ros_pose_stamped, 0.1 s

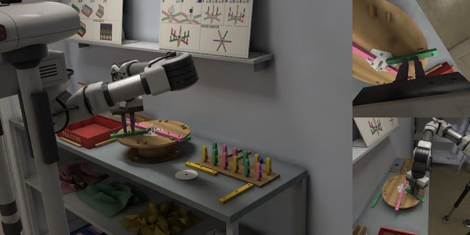R 588 138 106, 9 14 -99, -85 52 0, 16. Base. Camera -351 -1126 642, 65 70 -31, 71 -70 -7
pose: {position: {x: 0.5884, y: 0.1380, z: 0.1058}, orientation: {x: -0.489, y: 0.868, z: 0.040, w: 0.074}}
gripper: {position: 0.0161}
base: {forward: 0.0000, left: 0.0000, turn_left: 0.000}

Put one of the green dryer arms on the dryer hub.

pose: {position: {x: 0.6012, y: 0.1405, z: 0.1220}, orientation: {x: -0.458, y: 0.885, z: 0.035, w: 0.077}}
base: {forward: -0.0002, left: 0.0000, turn_left: 0.000}
